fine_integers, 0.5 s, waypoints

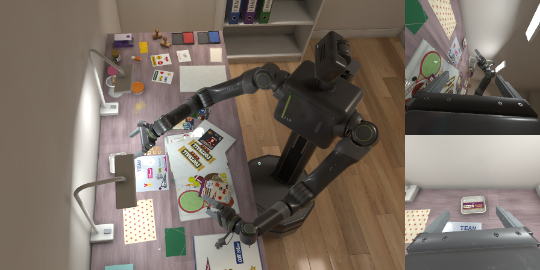R 619 -581 149, 58 -46 -67, -62 -78 0, 110. L 645 -114 208, -2 -98 -21, 3 -21 98, 110. Camera 1161 189 1596, -46 -32 -83, -63 77 5
61874,-58093,14889,25006,-8712,11068,11000,64503,-11372,20835,17802,189,-390,10994

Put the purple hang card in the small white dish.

done
